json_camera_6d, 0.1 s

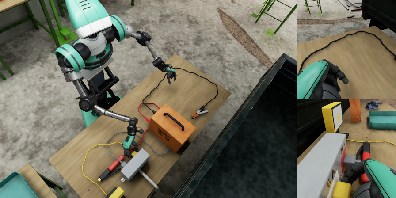R -99 368 1379, 34 81 47, -74 54 -40, 35, tips 12 22 124, 23 71 126, 7 72 126, -11 43 56, -22 42 51. L 189 -141 1630, 18 87 45, -71 43 -55, 27, tips 15 -18 124, 15 -76 125, 6 -43 74, -10 -40 66, -22 -39 59. Base. Camera 2281, 10 -52 -85
{"right": {"position": [-0.099, 0.368, 1.379], "rotation": [0.581, 0.212, -0.786, -0.740, 0.541, -0.400], "gripper": 0.035, "thumb": [0.012, 0.022, 0.124], "index": [0.023, 0.071, 0.126], "middle": [0.007, 0.072, 0.126], "ring": [-0.011, 0.043, 0.056], "little": [-0.022, 0.042, 0.051]}, "left": {"position": [0.189, -0.141, 1.630], "rotation": [0.679, 0.220, -0.700, -0.711, 0.434, -0.553], "gripper": 0.027, "thumb": [0.015, -0.018, 0.124], "index": [0.015, -0.076, 0.125], "middle": [0.006, -0.043, 0.074], "ring": [-0.010, -0.040, 0.066], "little": [-0.022, -0.039, 0.059]}, "base": [0.000, 0.000, 0.000]}

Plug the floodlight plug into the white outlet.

{"right": {"position": [-0.099, 0.368, 1.379], "rotation": [0.580, 0.213, -0.786, -0.741, 0.539, -0.401], "gripper": 0.037, "thumb": [0.012, 0.020, 0.123], "index": [0.023, 0.072, 0.125], "middle": [0.007, 0.074, 0.125], "ring": [-0.011, 0.043, 0.056], "little": [-0.022, 0.042, 0.051]}, "left": {"position": [0.189, -0.141, 1.630], "rotation": [0.679, 0.220, -0.700, -0.711, 0.434, -0.554], "gripper": 0.027, "thumb": [0.015, -0.017, 0.125], "index": [0.015, -0.076, 0.126], "middle": [0.006, -0.044, 0.073], "ring": [-0.010, -0.040, 0.065], "little": [-0.021, -0.039, 0.059]}, "base": [0.000, 0.000, 0.000]}
